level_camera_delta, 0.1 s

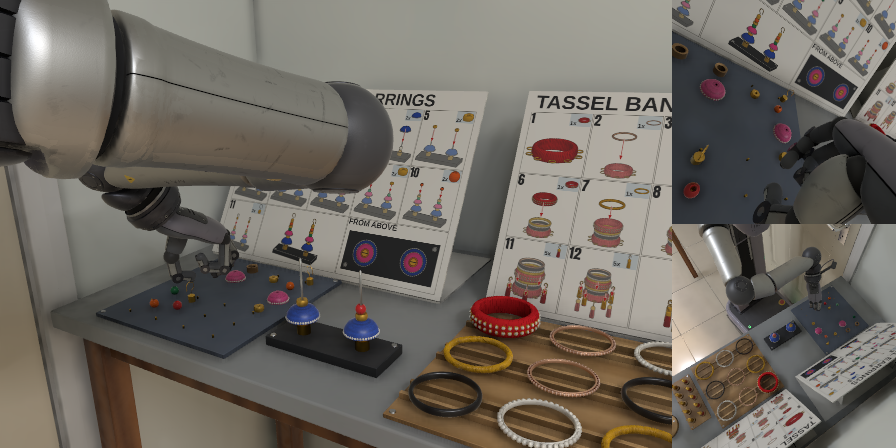R -177 288 713, -6 99 12, 91 0 41, 9, tips 15 24 90, 15 55 91, 6 36 62, -8 34 55. Base. Camera 1143, -1 29 96, 100 3 0

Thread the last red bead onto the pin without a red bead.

R462524519500511500501t500499500i500500500m500500500r500500500 B500500500
